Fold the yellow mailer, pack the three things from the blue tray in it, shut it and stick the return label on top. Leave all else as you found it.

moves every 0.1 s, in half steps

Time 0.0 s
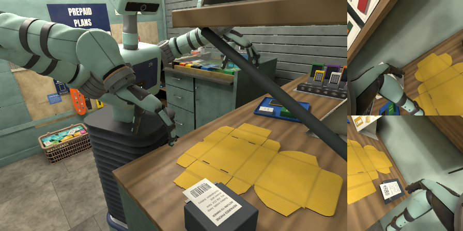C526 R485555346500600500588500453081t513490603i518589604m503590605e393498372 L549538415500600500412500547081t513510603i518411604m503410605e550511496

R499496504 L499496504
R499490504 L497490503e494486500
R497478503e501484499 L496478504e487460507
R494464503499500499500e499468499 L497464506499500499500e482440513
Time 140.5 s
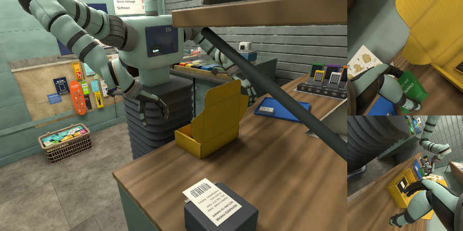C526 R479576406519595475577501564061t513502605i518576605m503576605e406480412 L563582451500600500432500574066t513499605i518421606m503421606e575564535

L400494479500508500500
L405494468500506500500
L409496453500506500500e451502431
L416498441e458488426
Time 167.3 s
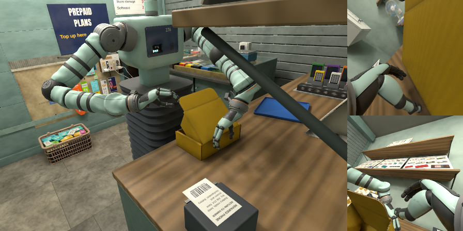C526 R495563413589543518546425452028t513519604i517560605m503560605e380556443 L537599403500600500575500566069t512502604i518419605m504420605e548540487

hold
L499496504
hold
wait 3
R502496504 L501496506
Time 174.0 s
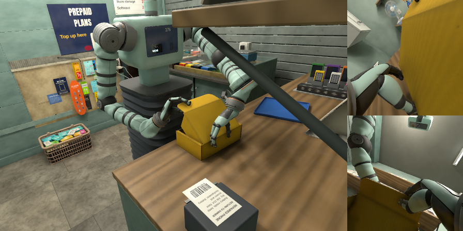C526 R508575430594489468491401510000t517540601i519549607m502547607e412586483 L535599406500600500575500566070t509502604i515419605m504420605e552544490

R517530483488502493500e523506457 Lt506501501
R513516485 Lt508501500
R506504492505500507500 Lt505497501m500501500
R500494500517496514500e472492500 Lt504491501i503505501m500503500
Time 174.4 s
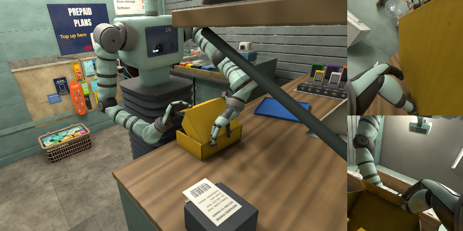C526 R510578429594486469490401513000t516537602i518548606m501550607e414587478 L535599406500600500576500566071t510503604i516419605m504420605e552544490

R496490505523494519500t500511495i499490496m502491497 Lt503486501i502509501m500505500
R495488506525492520500t500501499i500501500m500500501 Lm500504500
R496488505527490520500t500500499i500502500m500502500 Lt503493500i502506500m500501500
R497486503527488520500t500499500i500502500m500502500 Lt502500500i502502500m500498500
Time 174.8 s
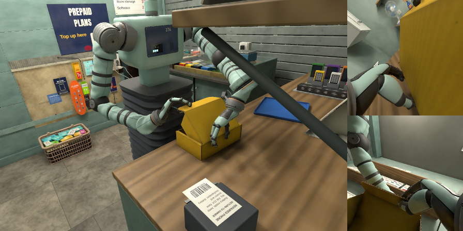C526 R509576430596505474504400495002t516536602i518550607m501552608e405584479 L535599406500600500576500566055t511492605i516424606m504424605e552544491

R496484505526486519500t500501500m500500499 Lt502504500i502499500
R495486506526486516500t501500500 Lt502506500i501498500m500497500
R495488506524486515500t500493501i500507499m500506499 Lt501506500i501498500
R495488506524486515500t498485501i500512498m500512498 Lt501505500i501498500
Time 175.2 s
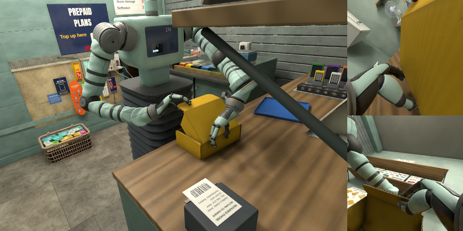C526 R508574431596524489520405475009t516533603i518553606m500555607e396580473 L535599406500600500576500565062t512497605i517423606m504421605e552544491

R496490505519490511500t497483502i499512498m502511497
Rt498488501i499506499m503505498 Lt501503500i500498500m500499500
R493496515505502507500t498495501i499500500m502498499
R477498533514506517500t499493500i500503500m501502500
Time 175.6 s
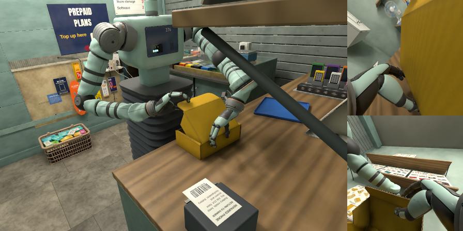C526 R506573432595530493526409468030t513520604i518562605m503563605e392578471 L535599406500600500576500565067t512500605i517421606m504420605e552545491

R475492536519508524500t499489500i500509500m500508500 Lt500499500i500501500
R488480527519508527500t500488500i500510500m500510500 Lt500502499i500499499m500499500
R506470508522508526500
R523458488522508526500t500496500 Lt501503499
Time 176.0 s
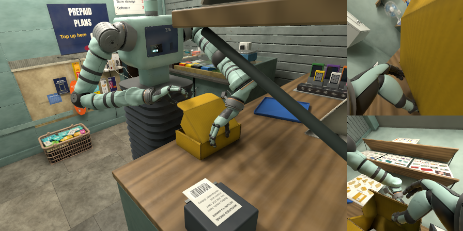C526 R504570437586551494542424450051t513508604i518571605m503571605e387575473 L535599406500600500576500565068t512501604i517420605m504420605e552544491

R532454477519508527500 L502498501t501503499i501498500
R535456474519508527500
R535466474521508528500 Lt500501500
R534482468521508528500 Lt500499500
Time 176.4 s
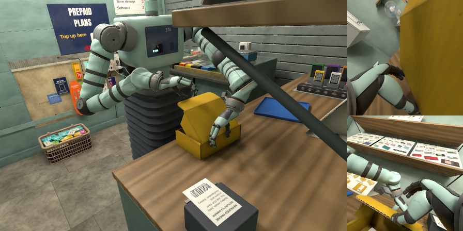C526 R512562431573568500552443436052t513507604i518571605m503572605e400579458 L535599406500600500576500565072t513503604i518419605m504419605e552544491

R526492472515508523500 Lt500499501i500501500
R513498487
Li500501500
Rt499504500 Lt501499500
hold
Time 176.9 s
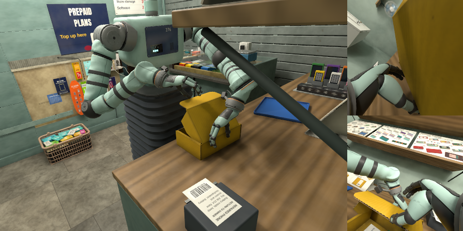C526 R514562428568573502555451432054t514505604i518571605m503572605e408579451 L535599406500600500576500565071t512503605i518420605m504419605e552544491

R504494498t498504500
R510486498500502500500t498505500 Lt501499500
R511490496
R510502498498502499500
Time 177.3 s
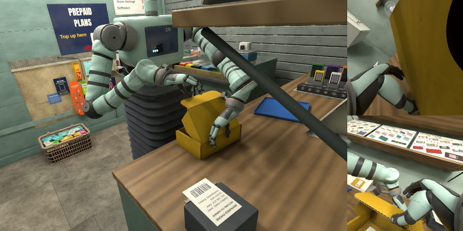C526 R515560427568573502554451432053t512506604i518571605m503572605e410579450 L535599406500600500576500565070t512502604i518420605m504419605e552544491

R504512501t499505500
R499518507t499505501 Lt502499501i500500501
R497522510
R495522512
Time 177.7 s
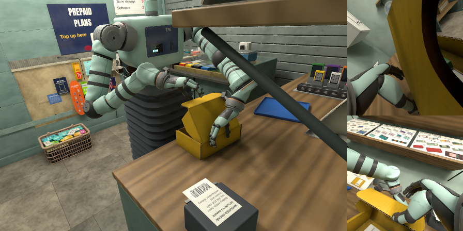C526 R515564428568573501554451431049t512510605i518571605m503572605e409580453 L535599406500600500576500565070t512502605i517419606m504419605e552544491

R494522511t500501500 Lt502499500
R494524511t500499500
R497524510
R498524509t499499500
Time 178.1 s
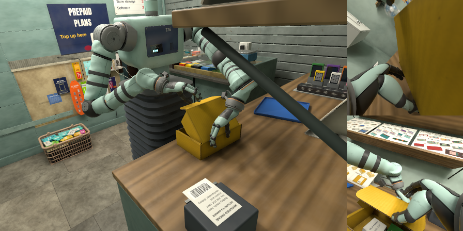C526 R514569429568573501554451431051t513508605i518571605m503572605e406581457 L535599406500600500576500565070t512501605i517419606m504419605e552544491

R496524507 Li501501499
R496524507 Lt503500500
R498524506m501499500
R502524501
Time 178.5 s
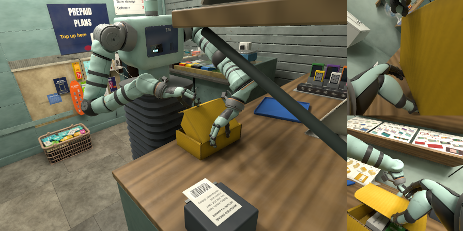C526 R513574431568573501554451431053t513506605i518571605m503572605e403581461 L535599406500600500576500565069t512501605i518421605m504419605e552544491

R505524497497500500500t500502499i500497500
R506524492496500499500t500508499i500494500m500498500 Lt503501500
R509518489t500515499i500490500m500495500e501500493 Li501499500
R513514487t499501500i500502500m499500500e506500487
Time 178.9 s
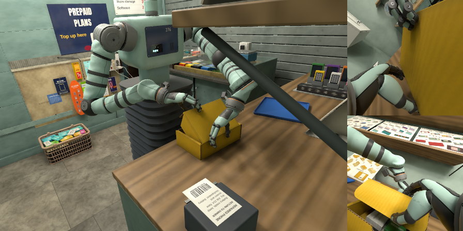C526 R514579429569573500553450432050t514507604i518568605m504571605e403581461 L535599406500600500576500565069t513501605i518421605m504419605e552544491

R514512483498500499500t498502500
R515508482497500497500i500504500 Li500499500
R513502487 Lt503501500
Rt498505500 Li500499500
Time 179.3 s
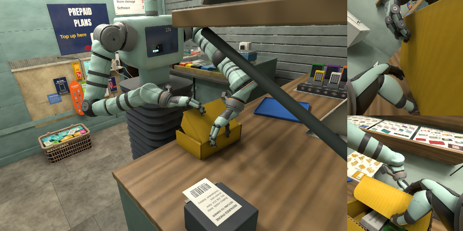C526 R517581425569572500553449433053t513505604i518571605m503571605e405581458 L535599406500600500576500565069t513502605i518420605m504419605e552544491

hold
Rt499506500
Ri500499500
R499500504t499502500i500495500m501495500
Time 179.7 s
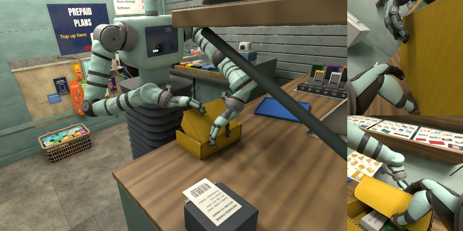C526 R517581425569572500553448433052t513506604i518571605m503571605e405581458 L535599406500600500576500565070t513502605i518419605m504419605e552544491

R498504509t500501500
R498504514i500495500
R497504516497502500500i500495500m500501500 Lt502501500
R500508513494502495500t500509500m500498500
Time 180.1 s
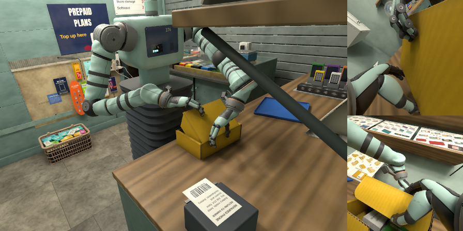C526 R516582427569572498553448433050t513505604i518566605m504569605e404582461 L535599406500600500576500565071t513502604i518419605m504419605e552545491

R502516507486498483500t500510500i500497500
R500518503484496482500i500498500
Rt501508500i500497500m500497500
hold
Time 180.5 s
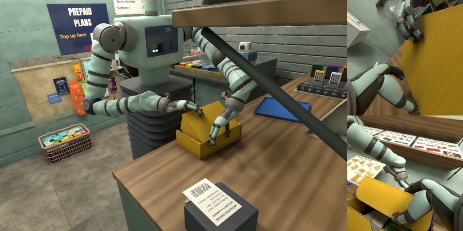C526 R516584427576565494548438438045t513509604i518566605m504568605e403582466 L535599406500600500576500565071t513503604i518419605m504419605e552544491

Lt502500500
Li500501500
hold
R502502504
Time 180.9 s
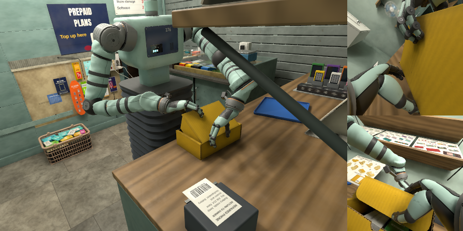C526 R516584427576564494548438438044t513510605i518565605m504568605e403582466 L535599406500600500576500565070t513503604i518420605m504419605e552544491

R499506507 Lt502499500
R498510509502500501500
R499510510503500505500 Li500499500
R499508510506502508500
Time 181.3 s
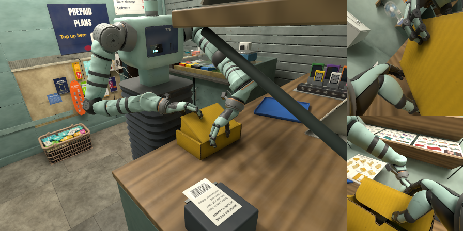C526 R516587429575566495549440437043t514511605i518565605m504568605e402582467 L535599406500600500576500565070t513502604i518420605m504419605e552545491

R498508509509502510500
R498508509511502515500
R498506509513502516500m500495499
R498504509510502513500t499506499i500496499m500494499
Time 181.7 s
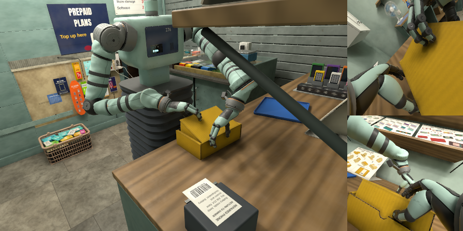C526 R515588430568574500553451431039t514515604i518563605m504569605e403582466 L535599406500600500576500565070t513502604i518419605m504419605e552545491

hold
hold
Rt500502500
Lt500500501
R499500507499502504500t500501500
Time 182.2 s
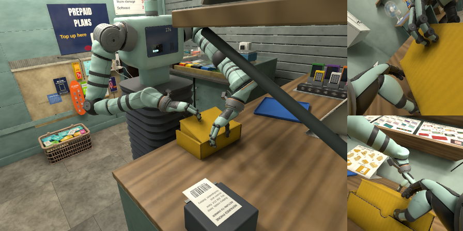C526 R515589430566575500554452430035t513517604i518561605m504569605e403582466 L535599406500600500576500565071t514502605i518419605m504419605e552545491

R496502515497508510500t500499500i500501500m500495499
R492502519497510516500t500496501i500505501m499497500 Lt500499500
R492502519499508517500t499495501i500506501 Lt499500499
R496506515504506514500
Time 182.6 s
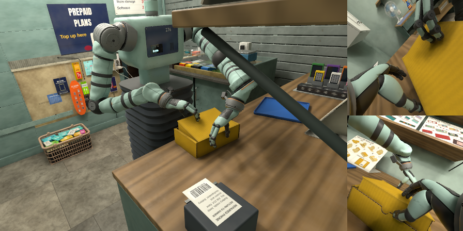C526 R513590434558582495554457428042t513513605i518565605m503570606e406584472 L535599406500600500576500565070t513502605i518419605m504419605e552545491

R496510507508504512500t500498500
R497510503512502510500t500498500i500502500
R499512502514500512500
R500512503514500512500m500495499
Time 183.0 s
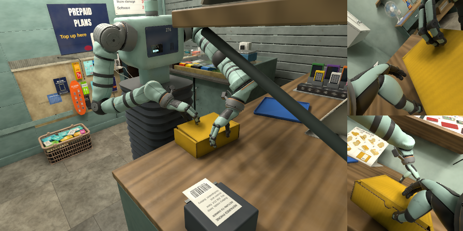C526 R513593434550586502556469424045t513511605i518568606m503570606e409585472 L535599406500600500576500565070t513502604i518419605m504419605e552545491

R500512503514500509500e510500482
R499510504511500506500m500495499
R499504502505500504500
Rm499495500
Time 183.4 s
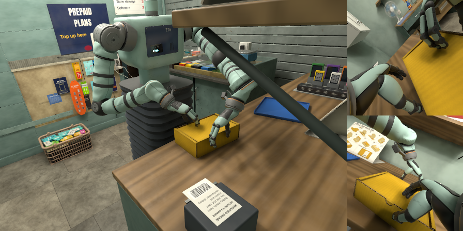C526 R512594434547588507557475422045t513511605i518568605m504569605e410585469 L535599406500600500576500565071t513502604i518419605m504419605e552545491

R500502503m499494500
hold
hold
R489462494499500502500m499494500 L505456494
R478426482497502500500t500502500i500497500m499495500 L510418491e525464492
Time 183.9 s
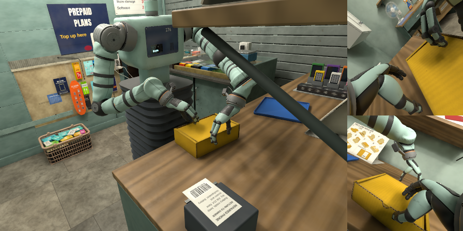C526 R511589433547588506557474422043t513511605i518568605m503564605e411585468 L536593405500600500576500565071t513502604i518419605m504419605e553543490

R475424461490504499500t500508500i500495500m500495500 L514414512498502499500
R479440441483506499500t500509500i500495500m500495500 L517426542497506497500
R483458426477508496500t500505500i500494500 L524450572496508499500
R485474418473510498500t500504499i500494499m500497500 L530474590496508499500t500496500i500504500m500503500
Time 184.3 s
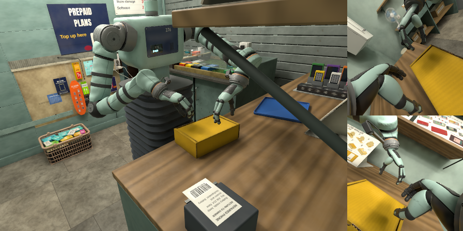C526 R506578418548587491553463424030t513518605i518561606m503559605e410583460 L540579415502600496578501562070t513502604i518419605m504419605e566543498

R486482413471510497500t500507498i500495499 L530482595497510497500t500490500i500509500m500509500
R485486412471510497500t500502500i500498500 L530484595497512497500t500486500i500513500m500512500
R483486411471510497500t500506499i500497500m500498500 L531486594497510497500t500487500i500513500m500512500
R485486412471510497500t500498500i500500501m500499500 L529486587497510497500t500488500i500513500m500512500
